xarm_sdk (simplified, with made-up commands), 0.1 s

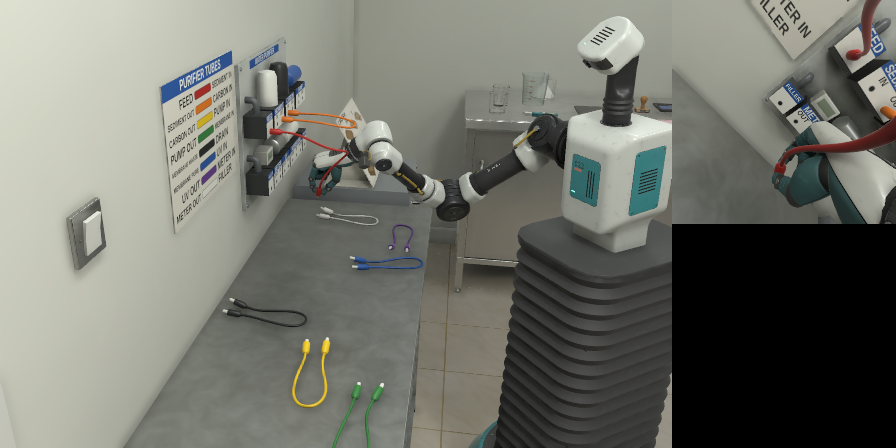R 538 -506 1012, 14 -30 -94, 83 -48 28, 2, tips 16 35 123, 16 59 124, 7 45 63, -10 42 56, -22 42 51. Base. Camera 1261 1073 1668, -40 -82 -40, -90 44 0
arm.set_servo_cartesian([537.6, -505.7, 1012.2, 163.7, 10.8, 56.9])
arm.set_gripper_position(14)
arm.move_thumb(15.7, 35.5, 122.7)
arm.move_index(15.8, 59.3, 124.1)
arm.move_middle(6.7, 45.0, 62.6)
arm.move_ring(-10.1, 42.5, 56.0)
arm.move_little(-21.8, 41.7, 50.9)
base.move(0.0, 0.0, 0.0)

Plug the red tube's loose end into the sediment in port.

arm.set_servo_cartesian([548.3, -506.3, 1049.6, 164.7, 19.3, 70.2])
arm.set_gripper_position(0)
arm.move_thumb(19.9, 68.1, 105.7)
arm.move_index(23.0, 26.1, 106.0)
arm.move_middle(6.7, 45.0, 62.5)
arm.move_ring(-10.6, 42.0, 56.6)
arm.move_little(-21.4, 41.7, 50.9)
base.move(-0.1, 0.1, 0.0)
